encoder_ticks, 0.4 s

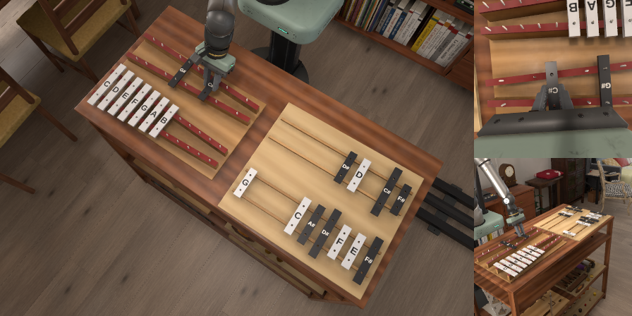R joints 0 17 12 132 -26 13 33, 476 68 931, 34 2 -94, 3 -100 -1, 22. Torso joints 521. Base. Camera 900 503 1942, -26 -21 -94, -59 81 -2
2052,2236,2179,3547,1754,2201,2418,22,521,0,0,2048

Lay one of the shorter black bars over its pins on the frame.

2029,2250,2156,3550,1737,2182,2437,13,521,0,0,2048
